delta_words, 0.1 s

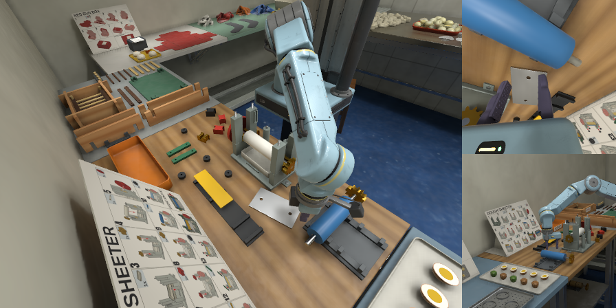R 150 483 261, 0 100 0, -19 0 -98, 48. Base. Camera 539, -4 70 71, 100 6 0

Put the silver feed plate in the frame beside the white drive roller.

R left 3 down 4 near 5 cw 16
